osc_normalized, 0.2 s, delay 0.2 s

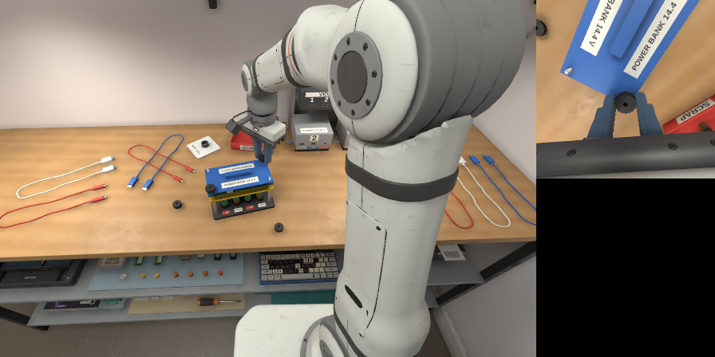R 501 156 119, 1 0 -100, 66 75 0, 24. Base. Camera 2 149 582, 67 -1 -74, -1 -100 0

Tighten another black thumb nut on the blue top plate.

[-0.001, 0.004, 0.000, 0.007, 0.004, -0.721, 0.67, 0.000, 0.000, 0.000]
